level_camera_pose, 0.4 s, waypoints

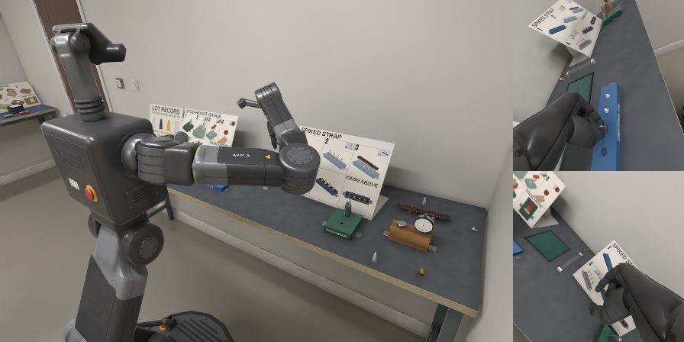R 48 398 993, 0 100 0, 36 0 93, 12, tips 15 28 124, 15 66 125, 7 43 74, -10 41 66, -22 39 60. L -286 656 1260, 0 100 1, -99 0 11, 0, tips 15 -37 124, 16 -54 125, 6 -44 69, -10 -41 61, -21 -40 55. Base. Camera 699, -3 45 89, 100 7 0
R512599498500600500536500593012t500500500i500500500m500500500r500500500l500500500 L428664565500600501401500511000t500500500i500500500m500500500r500500500l500500500 B500500500

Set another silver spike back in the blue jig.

Ri500499500m500500499r500500499 L428666565500600500401500511000t500497499i501504499m500500501r500500501l500501501
